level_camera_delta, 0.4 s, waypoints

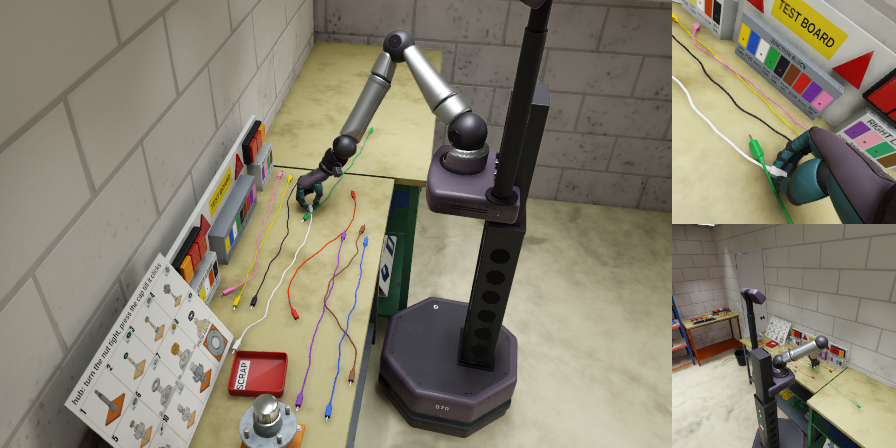R -83 1195 1605, 0 99 -11, -100 -1 -5, 6, tips 13 35 124, 24 56 126, 5 57 125, -10 42 56, -22 41 51. Base. Camera 2070, 0 62 78, 100 0 0

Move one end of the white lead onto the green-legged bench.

R502496530500500500494t508545473i494476488m500479488r500500500l500500500 B500500500
